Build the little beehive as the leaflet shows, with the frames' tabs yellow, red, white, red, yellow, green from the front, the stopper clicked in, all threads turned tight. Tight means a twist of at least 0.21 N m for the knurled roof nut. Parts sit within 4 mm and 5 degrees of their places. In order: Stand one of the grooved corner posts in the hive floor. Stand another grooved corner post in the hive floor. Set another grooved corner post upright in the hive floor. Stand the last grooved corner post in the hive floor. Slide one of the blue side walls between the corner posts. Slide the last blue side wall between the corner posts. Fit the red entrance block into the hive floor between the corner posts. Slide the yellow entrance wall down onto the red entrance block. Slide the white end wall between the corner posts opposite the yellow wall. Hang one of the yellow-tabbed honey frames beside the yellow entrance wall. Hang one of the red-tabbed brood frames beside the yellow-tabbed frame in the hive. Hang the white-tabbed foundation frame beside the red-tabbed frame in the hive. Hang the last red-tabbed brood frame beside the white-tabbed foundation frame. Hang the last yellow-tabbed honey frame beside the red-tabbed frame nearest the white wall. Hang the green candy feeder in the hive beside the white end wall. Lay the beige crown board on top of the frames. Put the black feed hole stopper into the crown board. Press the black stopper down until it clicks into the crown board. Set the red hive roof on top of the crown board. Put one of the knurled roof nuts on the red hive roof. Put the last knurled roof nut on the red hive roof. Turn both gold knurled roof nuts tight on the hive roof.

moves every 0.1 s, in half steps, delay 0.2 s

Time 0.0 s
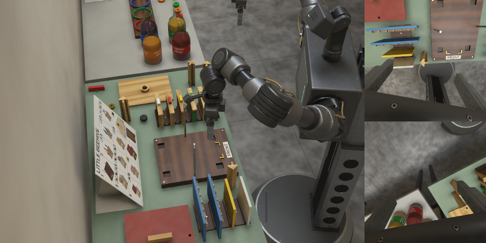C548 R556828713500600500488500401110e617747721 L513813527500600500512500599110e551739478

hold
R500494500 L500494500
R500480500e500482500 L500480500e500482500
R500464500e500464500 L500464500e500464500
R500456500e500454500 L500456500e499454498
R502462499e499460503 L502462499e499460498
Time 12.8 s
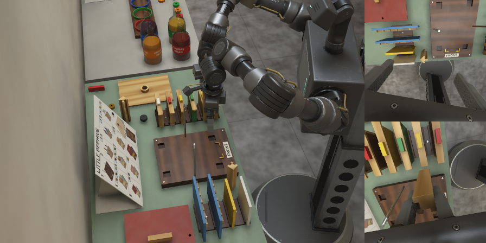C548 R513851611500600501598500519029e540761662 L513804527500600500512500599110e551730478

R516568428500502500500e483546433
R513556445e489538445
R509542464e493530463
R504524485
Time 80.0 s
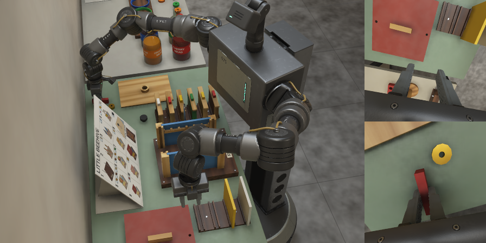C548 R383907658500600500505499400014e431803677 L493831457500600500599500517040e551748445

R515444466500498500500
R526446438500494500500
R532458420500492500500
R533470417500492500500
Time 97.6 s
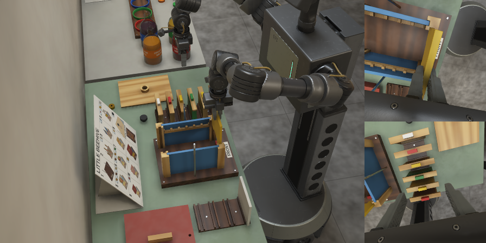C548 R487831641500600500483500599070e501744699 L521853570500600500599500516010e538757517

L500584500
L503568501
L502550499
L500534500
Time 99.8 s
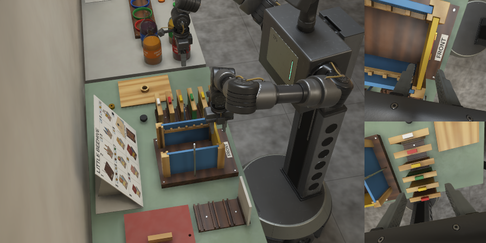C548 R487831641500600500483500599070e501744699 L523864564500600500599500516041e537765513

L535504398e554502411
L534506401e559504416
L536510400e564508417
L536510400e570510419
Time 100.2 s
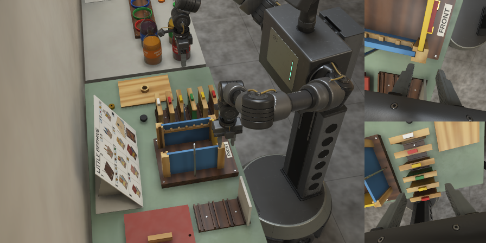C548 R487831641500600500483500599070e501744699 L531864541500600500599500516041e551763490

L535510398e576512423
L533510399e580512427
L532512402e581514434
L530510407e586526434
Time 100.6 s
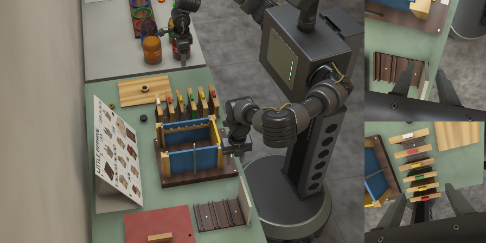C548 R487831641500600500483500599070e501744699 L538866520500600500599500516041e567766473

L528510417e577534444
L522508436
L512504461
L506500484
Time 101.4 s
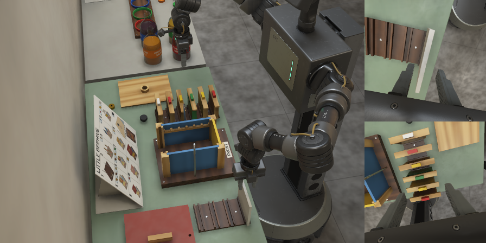C548 R487831641500600500483500599070e501744699 L545868499500600500599500516041e584771461

L496534495
L496546497500498500500
L497546499
L500540500
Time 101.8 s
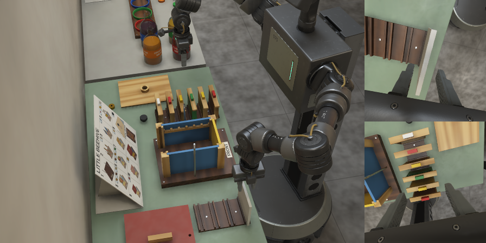C548 R487831641500600500483500599070e501744699 L545873498500600500598500517041e583775461

L500530500
L500518500e499524498
L500510500e505526496
hold
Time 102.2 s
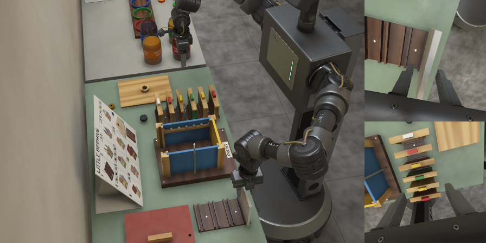C548 R487831641500600500483500599070e501744699 L544881498500600500598500518041e581781461

hold
L500500500
L500500500500500500460
hold
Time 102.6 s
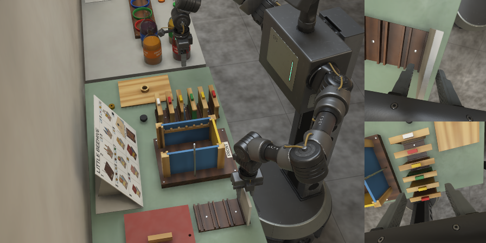C548 R487831641500600500483500599070e501744699 L544881498500600500598500518041e582783460

hold
hold
hold
hold
hold
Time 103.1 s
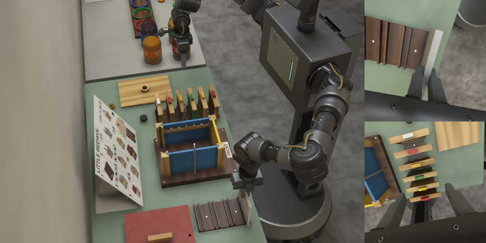C548 R487831641500600500483500599070e501744699 L545881498500600500598500518010e582783460

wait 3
L501480497
L505462491
L512450470
L519452444
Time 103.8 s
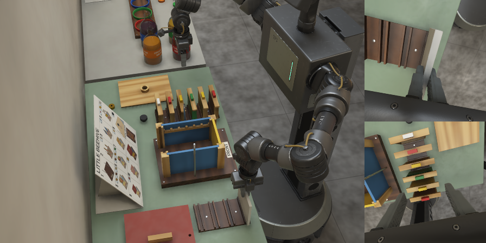C548 R487831641500600500483500599070e501744699 L545879497500600500598500518010e582782460

L525462423
L529474410e578490477
L530480407e575494481
L529480408e571496485
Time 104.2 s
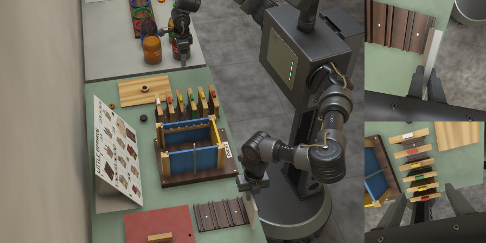C548 R487831641500600500483500599070e501744699 L550870483500600500598500518010e598777455

L528482415
L525482419
L519484435
L516490455
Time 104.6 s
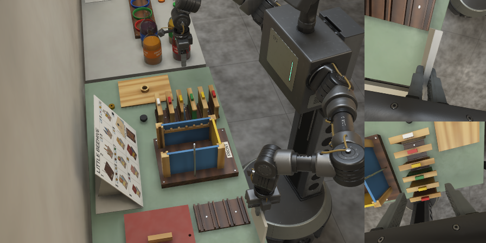C548 R487831641500600500483500599070e501744699 L555867467500600501598500518010e609777453

L506494477
hold
hold
hold
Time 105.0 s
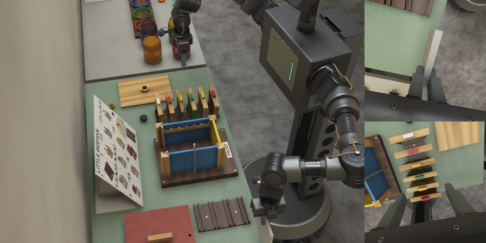C548 R487831641500600500483500599070e501744699 L557865459500600500598500518010e615778452

hold
B500500493
B499500480
B498500463
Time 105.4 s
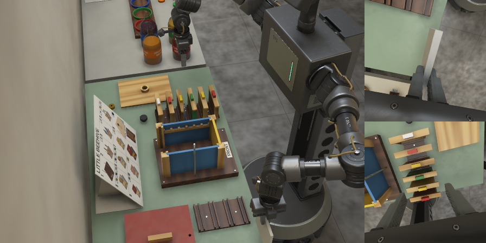C548 R487831641500600500483500599070e502744699 L557865459500600500598500517010e614778452

B497500450
R499500507 L498496505 B496500439
R501500506 L497498504 B495500431
B495500427
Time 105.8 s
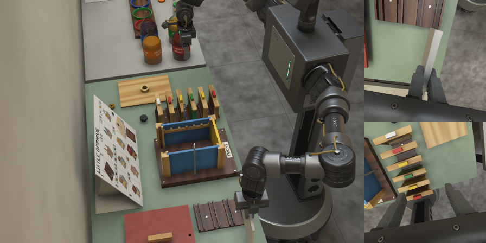C548 R492831656500600500494500600070e510744709 L541865467500600500600500506010e600778453

B495500426
B496500427
B496500432
B497500439
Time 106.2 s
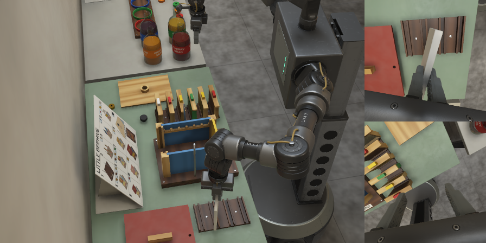C548 R508831685500600500518500598070e542744734 L511865490500600500598500482010e562778464

B497500448
B498500462
L503500496 B499500477
R500500496
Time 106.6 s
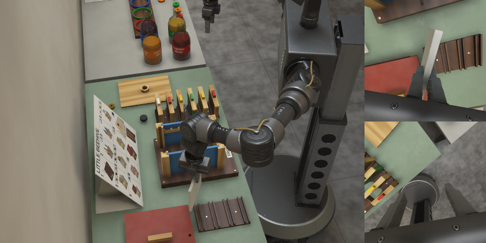C548 R521831700500600500532500595070e559744743 L496865506500600500595500469010e545778472

R497500495 L502500495
hold
hold
hold
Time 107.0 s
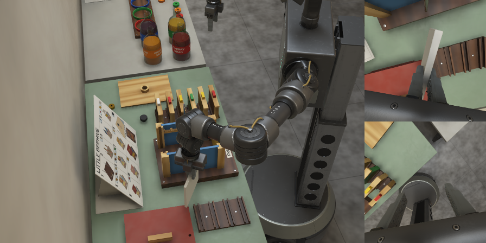C548 R523831702500600500534500594070e564744745 L493865509500600500594500467010e540778475

L488478508500496500500
L474456515500494500500
L459432525500490500500e471454532
L451416533500488500500e465434546
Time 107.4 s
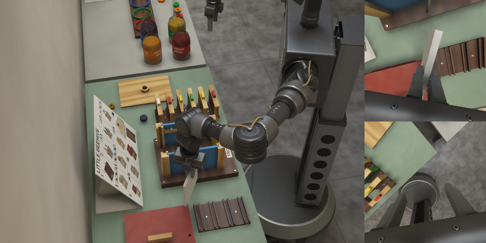C548 R523831702500600500534500594070e564744745 L491861510500600500595500469010e538776476

L448406539500486500500e465420555
L447406546498484501500e465428560
L443420557498482501500e459434571
L440438567500478500500e455438585
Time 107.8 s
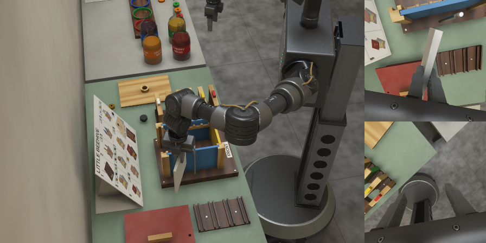C548 R523831702500600500534500594070e564744745 L482845517500600500597500476010e533765484

L442462582500476500500e448456590
L446480595500474500500
L459494607500474500500
L470498611501472502500
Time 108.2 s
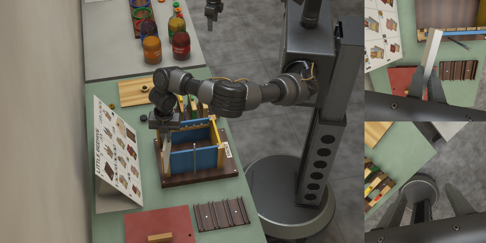C548 R523831702500600500534500594070e564744745 L470834531500600500600500492010e524753500

L484500608501474502500e469486578
L495504603500476500500e476484574
L501518571500484500500
L502532537
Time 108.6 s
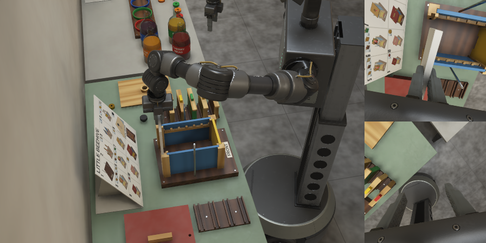C548 R523831702500600500534500594070e564744745 L464834554500600500599500511010e514752517

L500526509
L501512497
hold
L503498501500498500500
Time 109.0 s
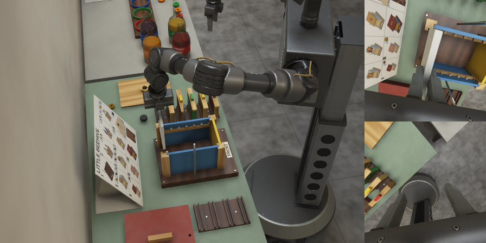C548 R523831702500600500534500594070e564744745 L464838561500600500599500516010e511753524

hold
hold
L498512496
L497524495500502500500
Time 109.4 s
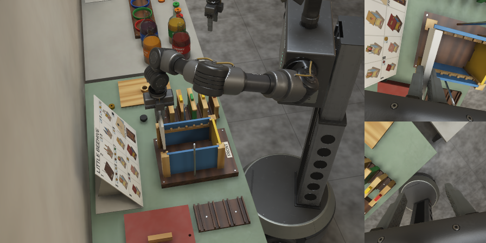C548 R523831702500600500534500594070e564744745 L464838561500600500598500517010e511754523

L498530496
L498530501
L501542502
L500558500
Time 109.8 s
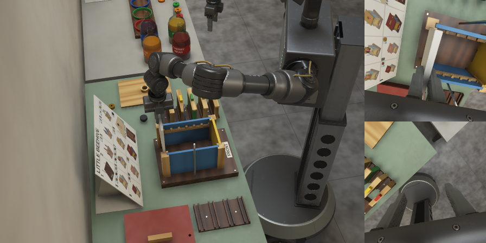C548 R523831702500600500534500594070e564744745 L464843561500600500599500516010e510756523

L500574500
L499582498
L502586499
L502582499
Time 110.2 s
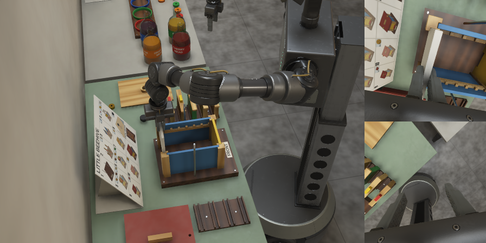C548 R523831702500600500534500594070e564744745 L464858561500600500599500516010e506766523

L500566500
L500550500
L500534500
L503524501
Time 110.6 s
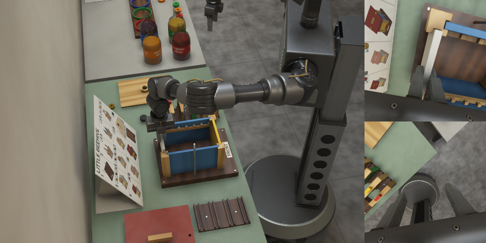C548 R523831702500600500534500594070e564744745 L464873561500600500599500517010e504775523

L500512500
L500504500
hold
hold
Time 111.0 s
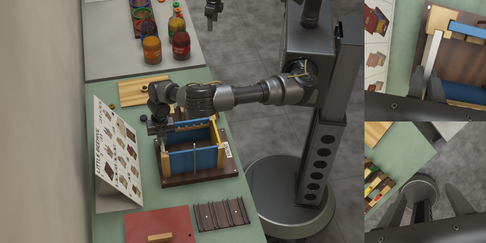C548 R523831702500600500534500594070e564744745 L464876561500600500599500516010e504778523

L500502500500500500519
hold
hold
hold
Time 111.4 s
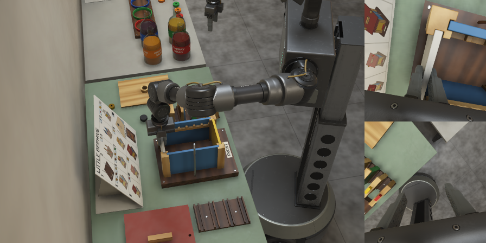C548 R523831702500600500534500594070e564744745 L464876561500600500599500516019e504778523

L500496500
L501476502
L503452505500500500512
L511428519
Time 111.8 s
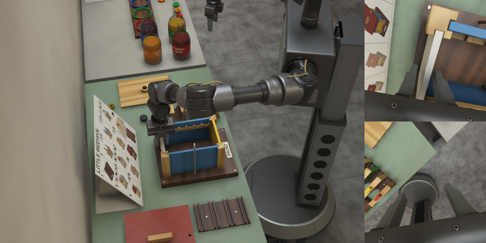C548 R523831702500600500534500594070e564744745 L464876561500600500599500516029e504778523

L524416535
L534418555
L541428571
L548438579
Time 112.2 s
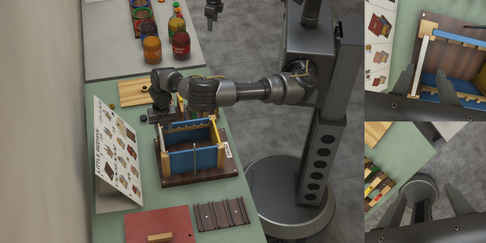C548 R523831702500600500534500594070e564744745 L467861566500600500599500517041e505770523

L549442583e501460544
L550454585e505450555
L555470589e503456565
L556492591e497480566
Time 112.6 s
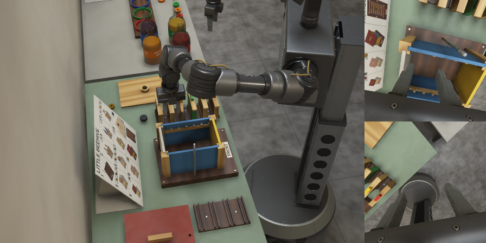C548 R523831702500600500534500594070e564744745 L478847584500600500599500517041e506759533

L554512592e490504570
L552536588e486522571
L550548585e485532574
L549556583e486538576
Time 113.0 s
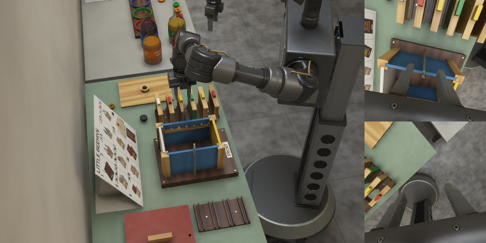C548 R523831702500600500534500594070e564744745 L489849603500600499599500517041e505757548

L549558581
L548560579
L548560579
L547556577
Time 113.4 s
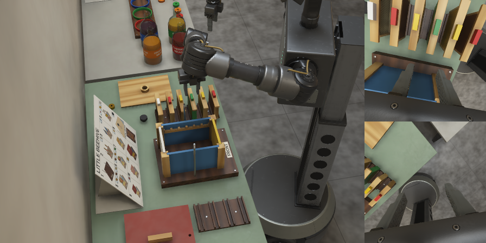C548 R523831702500600500534500594070e564744745 L498859617500600499599500517041e502764560

L545554574
L535542558e511532564
L525530541e510518544
L513516522
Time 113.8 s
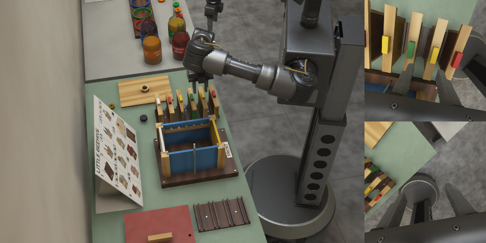C548 R523831702500600500534500594070e564744745 L507871633500600500599500516041e503774577

hold
hold
hold
hold
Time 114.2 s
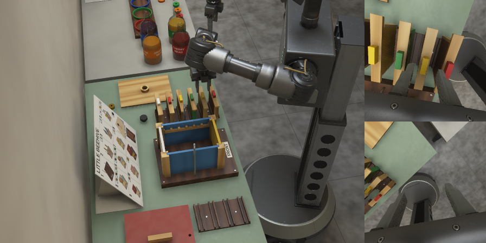C548 R523831702500600500534500594070e564744745 L509874637500600500599500517041e505776583

hold
L501518497500498500500
L500536496
L498542496
L497534499
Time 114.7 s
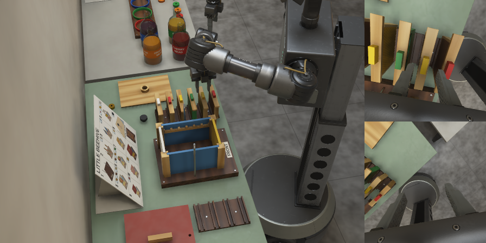C548 R523831702500600500534500594070e564744745 L509876637500600500598500517041e504779583

L500522500
L500512500
hold
hold
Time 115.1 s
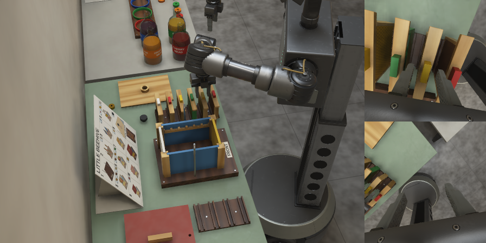C548 R523831702500600500534500594070e564744745 L509882637500600500598500517041e504783584

L502500499500500500460
hold
hold
hold
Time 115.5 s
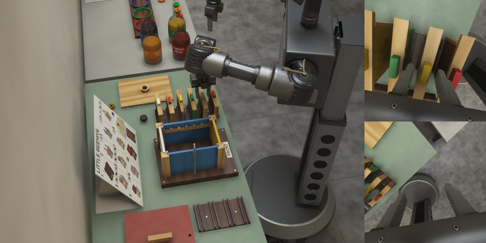C548 R523831702500600500534500594070e564744745 L509883637500600500598500517029e504783584

hold
hold
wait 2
L499474498
L500446491
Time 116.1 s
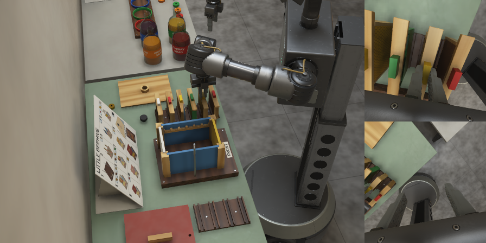C548 R523831702500600500534500594070e564744745 L509883637500600500598500517011e504783584

L500418478
L503406461e498426450
L503400443e500422436
L504402431e502422423
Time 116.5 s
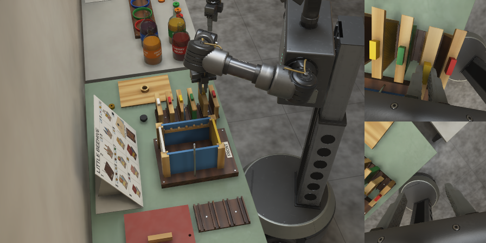C548 R523831703500600500534500594070e564744745 L509871634500600500598500517011e503777581

L504406427e507428419
L504408427e512430416
L504414422e517436412
L504422413e520444405
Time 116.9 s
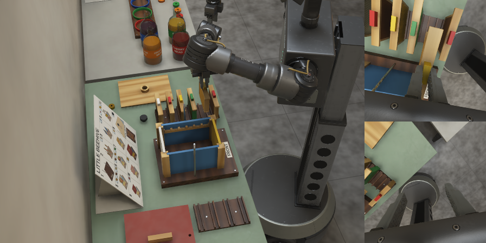C548 R523831702500600500534500594070e564744745 L510849618500600500598500517011e505758562

L505444402e522456396
L507466392e532456393
L506484386e533470390
L507492383e532488388
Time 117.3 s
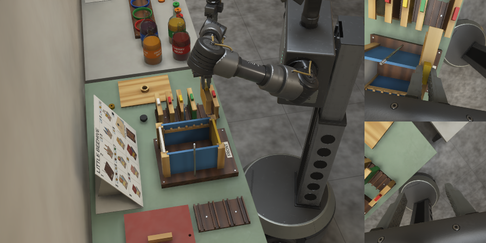C548 R523831702500600500534500594070e564744745 L511837599500600500598500517011e510748541

L506498386e531504387
L507502392e533512395
L506512421e524518426
L504522454e509520460
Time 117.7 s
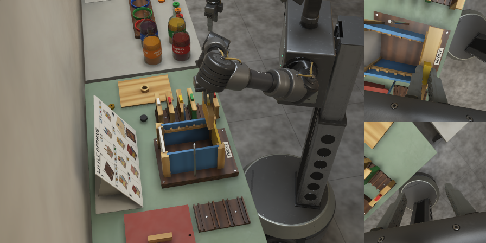C548 R523831702500600500534500594070e564744745 L512837578500600500598500517011e515746523

L502518481
hold
hold
L500498500
